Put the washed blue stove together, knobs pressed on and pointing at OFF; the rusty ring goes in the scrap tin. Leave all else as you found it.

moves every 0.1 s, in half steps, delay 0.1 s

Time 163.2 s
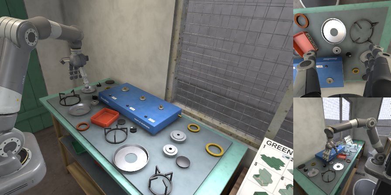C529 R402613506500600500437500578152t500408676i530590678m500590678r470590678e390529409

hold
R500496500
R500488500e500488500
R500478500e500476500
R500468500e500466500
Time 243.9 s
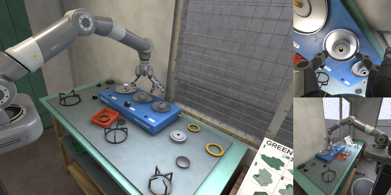C529 R504624502501600501600499502087t500444676i530625657m500554678r470625657e435521440

R549494422
R557502413
R559506412
R559508412
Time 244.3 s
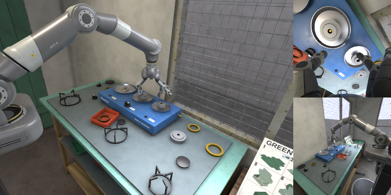C529 R515623485501600501600499501092t500441676i530625657m500557678r470625657e439517433

R557508413
R557510413
R559510412498500499500
R557508413
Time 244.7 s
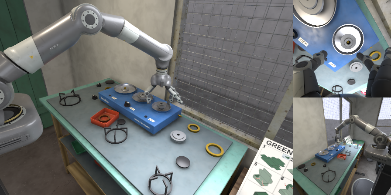C529 R528625466501600500600499501092t500441676i530625657m500557678r470625657e446516424

R557510413
R557512413
R557516413
R555526417
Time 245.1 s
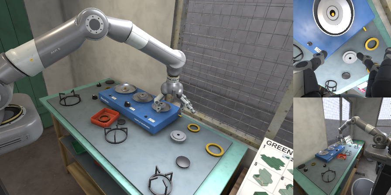C529 R541628446501600500600499501092t500441676i530625657m500557678r470625657e454519416

R549544422
R539564440
R528576459
R515564479
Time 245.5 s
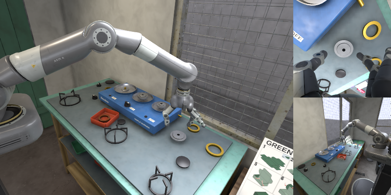C529 R550639431501600500600499501092t500441676i530625657m500557678r470625657e462528408

R505542493
R500520500
hold
hold
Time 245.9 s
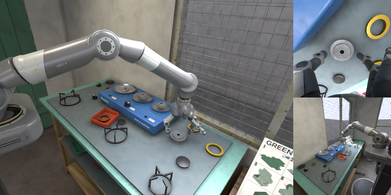C529 R552647429501600500600499501092t500441676i530625657m500557678r470625657e465535407

hold
hold
R502512501
R502524501
R500528500
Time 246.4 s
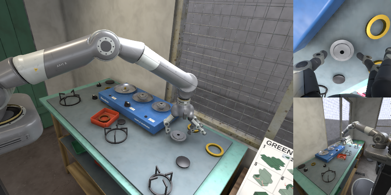C529 R552648429501600500600499501092t500441676i530625657m500557678r470625657e465535407

R500524500
R499518502
R500512500
hold
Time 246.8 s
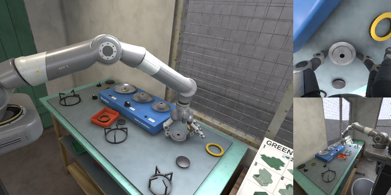C529 R552654429501600500600499501092t500441676i530625657m500557678r470625657e466539407

hold
R500500500
hold
Rt500504500m500496500
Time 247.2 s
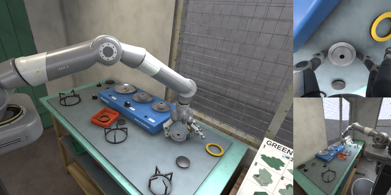C529 R552655429501600500600499501092t500441676i530625657m500557678r470625657e466539407

Rt500505500m500495500
Rt500505500m500495500
Rt500505500m500495500
Rt500504500m500495500
Rt500505500m500495500
Rt500501500m500499500
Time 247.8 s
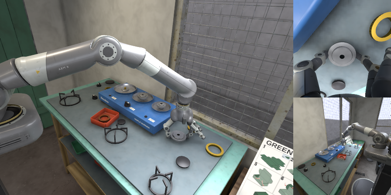C529 R552655429501600500600499501080t500448676i530625657m500550678r470625657e466539407

Rt500505500i500498502m500492499r500498501
Rt500510499i500493506m500484498r500495505
Rt500513499m500479497r500493506
R500496500i500492506r500492506
R500484500t500515498i500492506m500479497r500492506
R499464502i500492506r500492506
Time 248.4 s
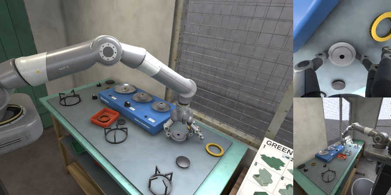C529 R552655429501600500600499501077t500448676i530618663m500548678r470618663e466539407

R499434502i500492505r500492505
R495412504i500492505r500492505
R487400515i500492505r500492505
R476404532i500492505r500492505
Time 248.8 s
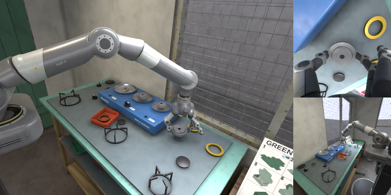C529 R552642430502600500600498501076t500449676i530608670m500548678r470608670e463531407

R460422550i500492504r500492504
R448442568
R438464579
R436482582i500496501r500496502
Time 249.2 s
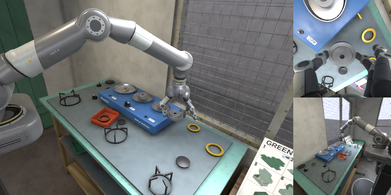C529 R543625440502600500600498501076t500449676i530598675m500548678r470598675e455518411

R435494584
R436496585
R435496584
R435494584
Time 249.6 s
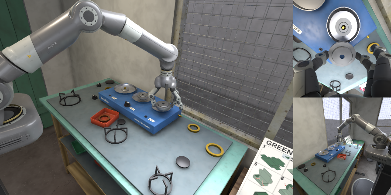C529 R529623459502600500600498501076t500449676i530594676m500548678r470595676e447513420

R435496584
R435496584
R435496584
R435494584
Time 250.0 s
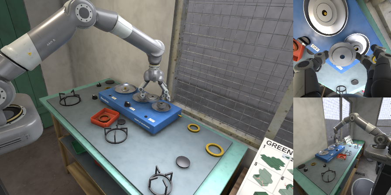C529 R515622478502600500600498501076t500449676i530594676m500549678r470594677e439512428

R435494584
R435496584
R435496584
R435496584
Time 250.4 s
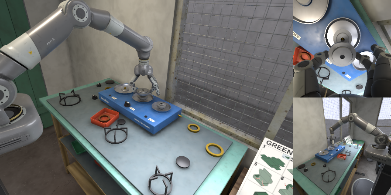C529 R500621497501600500600499501076t500449676i530594676m500549678r470594677e431513437

R435494584
R435496584
R435498584
R436502582
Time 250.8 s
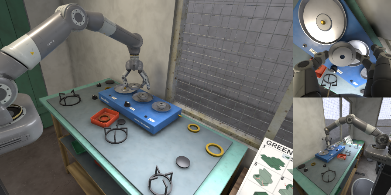C529 R486621516501600500600499501076t500449676i530594676m500549678r470594677e425518445

R440512580
R446524572
R464530545
R484528520
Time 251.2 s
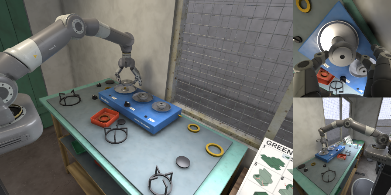C529 R472624533501600499600499501076t500449676i530594676m500549678r470594677e419529454

R497516505
hold
hold
hold
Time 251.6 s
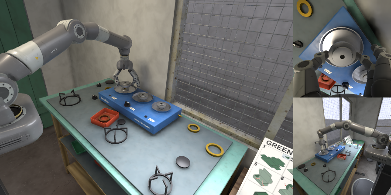C529 R470628536501600500600499501076t500449676i530594676m500549678r470594677e419532456

hold
hold
hold
R498510499
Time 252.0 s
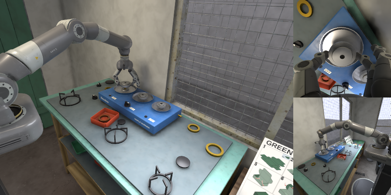C529 R470628536501600500600499501076t500449676i530594676m500549678r470594677e419532456

R499524497
R499526497
R500518500
R499512497
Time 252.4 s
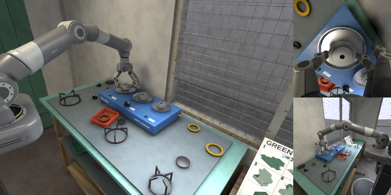C529 R470633536501600500600499501076t500449676i530594676m500549678r470594677e419534456

R501510498
hold
hold
hold
R499502497t500510499m500484498
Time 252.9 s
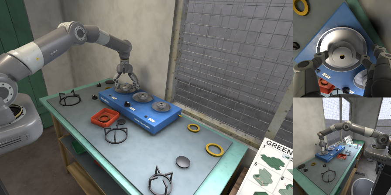C529 R470635536501600500600499501076t500449676i530594676m500549678r470594677e419535456

Rt500503500m500494500
Rt500499500m500501500
R500502500t500498500m500502500
Rt500498500m500503500
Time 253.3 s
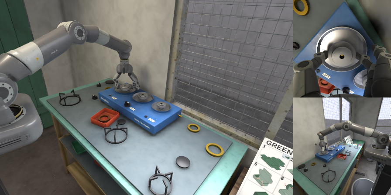C529 R470635536502600500600498501078t500447676i530594676m500549678r470594677e419534456

hold
R500492500t500498500i500502499m500502500r500502499
R500484500
R500470500t500495500i500513494m500508500r500514493
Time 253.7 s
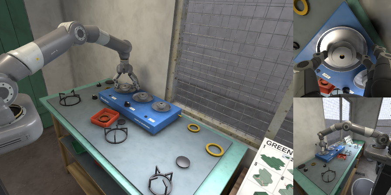C529 R470635536501600500600499501083t500446676i530594676m500552678r470595677e419534456

R500464500t500493500i500520489m500508500r500519489
R500466500i500517490r500522486
R500478500t500497500i500515489r500514490
R500490500t500498500i500512491r500511491
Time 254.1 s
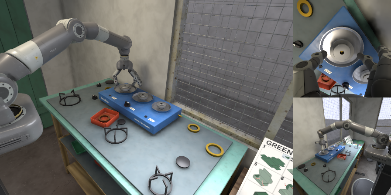C529 R470628536501600500600499501096t500440676i530612667m500559678r470613667e419531455

hold
Ri500505496
Rr500502498
R497498501t500504500i500501499m500496500
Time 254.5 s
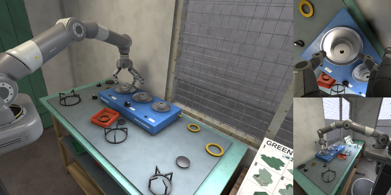C529 R470626536501600500600499501098t500438676i530624658m500560678r470623658e418531455

R490490508503496499500t500512500m500488500r500501499
R476482520507490500500m500488500
R455488537512484501500m500488500
R439502553516478501500t500505500m500488500
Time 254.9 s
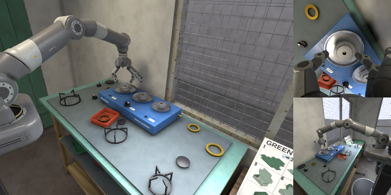C529 R466624540501600504600499506079t500448676i530624657m500549678r470624657e417529455

R431512562518474503500t500510500m500488500
R431516562519474504500t500511500m500488500
R428520562518474505500t500512500m500495500
R431524562518474505500t500506500m500495500
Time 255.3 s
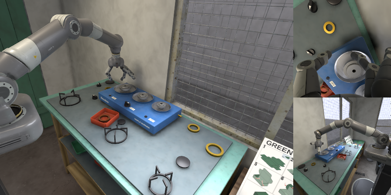C529 R451627553497599517597499525056t500457676i530624657m500536678r470624657e414528456

R434532561520476506500t500504499i500499501m500494499r500499501
R438542554517478507500t500504500i500501500m500498500r500501500
R449556545514480507500t500505499i500499501m500495499r500499501
R463564535513484506500t500510498i500495504m500489497r500494505
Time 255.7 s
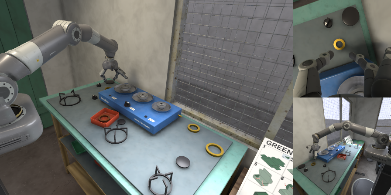C529 R436635566489596527590499543046t500463676i530625657m500532678r470625657e413534459

R481554521t500502500i500500499m500501500r500500499
R493536507504498501500i500504496r500505496
R500518500t500497501i500505496r500503497
Ri500505496r500505496
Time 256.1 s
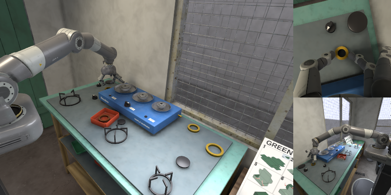C529 R431645570485594531588498548041t500467676i530620661m500530677r470622660e413543462

Ri500505496
Ri500503497
Rr500501499
hold
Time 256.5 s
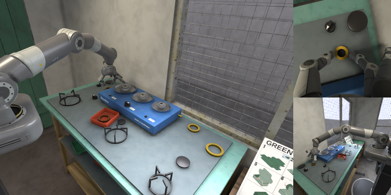C529 R432645570485594531588498548043t500466676i530624657m500532678r470624657e414544462

hold
R498512499
R498524499
R499528502
R501524503500500500500
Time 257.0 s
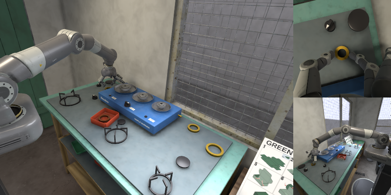C529 R432648570485594531588498548043t500466676i530625657m500532678r470624657e414545462

R500518500
R501512498
hold
hold
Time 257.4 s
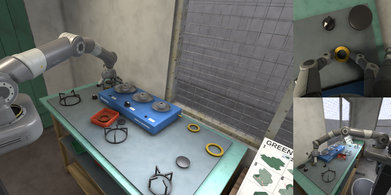C529 R432652570485594531588498548043t500466676i530625657m500532678r470624657e414549463

hold
Rt500505500m500496500
hold
Rt500505500
Rt500505500m500496500
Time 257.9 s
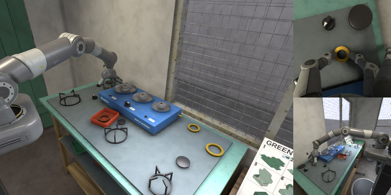C529 R432653570485594531588498548037t500469676i530625657m500529678r470624657e414549463

Rt500505500m500496500
Rt500505500
Rt500505500m500501500
Rt500501500m500499500
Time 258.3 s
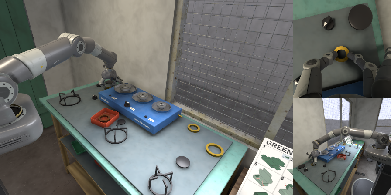C529 R432652570485594531588498548030t500474676i530625657m500527678r470624657e414549463

Rt500504498i500497503m500493498r500498502
Rt500507497i500493506m500486496r500493506
Rt500510496m500482494
Ri500492506r500492506
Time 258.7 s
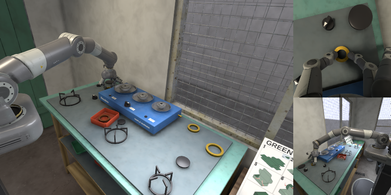C529 R432652570485594531588498548030t500474676i530621660m500527678r470621660e414549463

Ri500492506r500492506
Ri500492506r500492506
Ri500492505r500492505
Ri500492505r500492505
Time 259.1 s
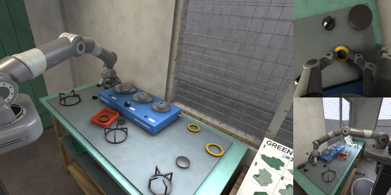C529 R432652570485594531588498548030t500474676i530612667m500527678r470612667e414548463

Ri500492505r500492505
Ri500492505r500492505
R500498500i500492504r500493504
R500490500
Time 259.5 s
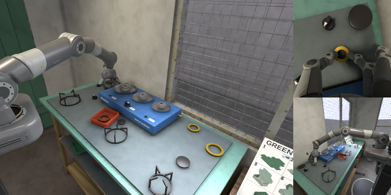C529 R432652570485594531588498548030t500474676i530602673m500527678r470602673e414548463

R500478500
R501454498i500496501r500498501
R502424497
R510406490500502500500
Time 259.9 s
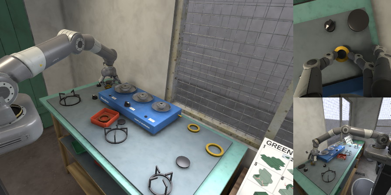C529 R432645570485594531588498548030t500474676i530596676m500527678r470598675e414545462

R521402480499504502500
R538412466499506502500
R555432448500510500500
R567456435500512500500
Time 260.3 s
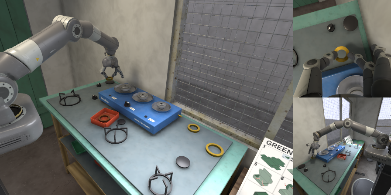C529 R438625565486594532590498544030t500474676i530594676m500527678r470598675e415529456

R573476429497512501500
R577490427497514501500e536460455
R577496427499514502500
R577496424500514500500
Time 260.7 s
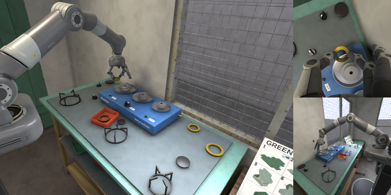C529 R454621549490594533594499534030t500474676i530594676m500527678r470598675e421516446

R578496425500514500500
R577496427498514499500
R577498427497514501500
R577498427499514502500
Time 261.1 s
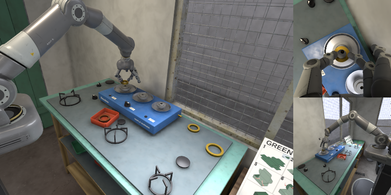C529 R472620532493594534597498524030t500474676i530594676m500527678r470598675e428510436

R577496427500514500500
R578496425498514499500
R576496426498514499500
R576496426500514500500
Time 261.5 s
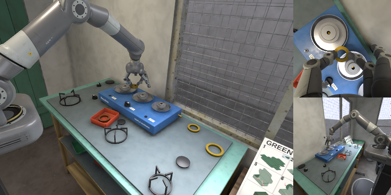C529 R489619516497594534599498513030t500474676i530594676m500527678r470598675e434507428

R577496427500514500500
R578498425500514500500
R577498427500514500500
R576498429500514500500
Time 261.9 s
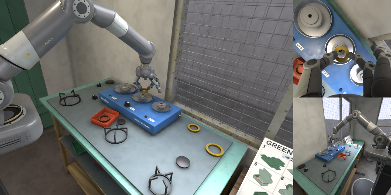C529 R506619499501594534600498502030t500474676i530594676m500527678r470598675e440505420

R577496427500514500500
R577498427500514500500
R573502429498514499500
R560508442498510499500
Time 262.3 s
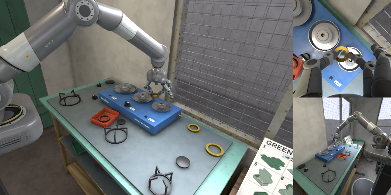C529 R523618483504594534600499491030t500474676i530594676m500527678r470598675e446507413

R538514463500506500500
R521512480500504500500
R507504493
R501500498
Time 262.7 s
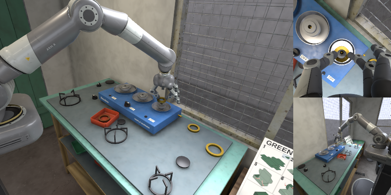C529 R531621475505594533599499487030t500474676i530594676m500527678r470598675e450510410

hold
hold
hold
R501512503
R501524503
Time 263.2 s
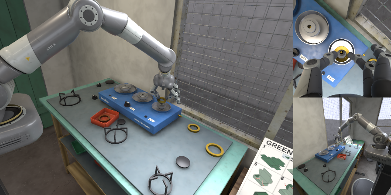C529 R531621475506594533599498487030t500474676i530594676m500527678r470598675e450510410

R501526503
R502518501
R500514500
R500512500
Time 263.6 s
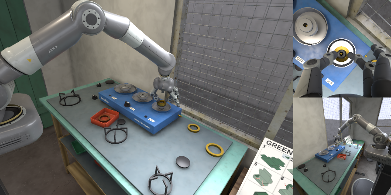C529 R531626476506594533599499487030t500474676i530594676m500527678r470598675e452513411

hold
hold
hold
R498500499t500510497i500501500m500483495
Rt500504498i500508497m500490497r500506496
